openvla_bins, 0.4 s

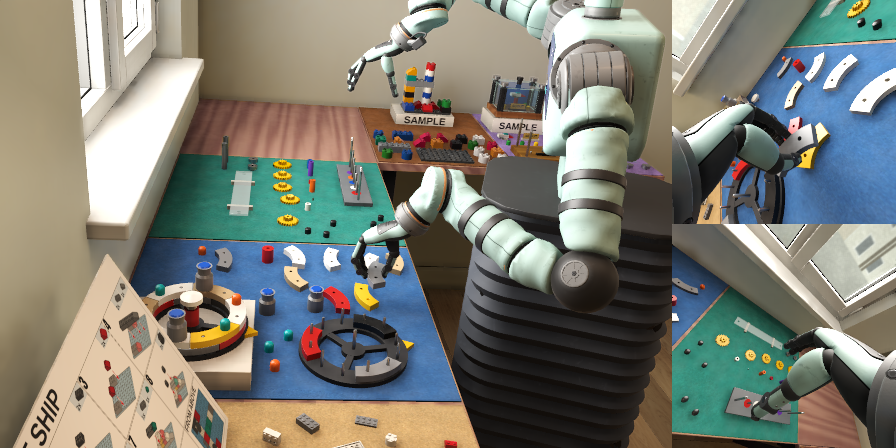R 81 -295 1499, -8 90 43, -96 -18 21, 81, tips 13 -10 103, 18 89 104, 3 90 105. L 70 86 1245, -8 90 43, 99 11 -4, 20, tips 13 -22 104, 17 -55 105, 3 -55 105. Base. Camera 1428, 8 -90 -43

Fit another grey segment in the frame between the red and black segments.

128 128 128 128 128 128 255 128 128 128 128 128 128 128 128 128 111 136 107 122 180 152 16 128 128 128 128 128 128 128 128 128 128 128 128
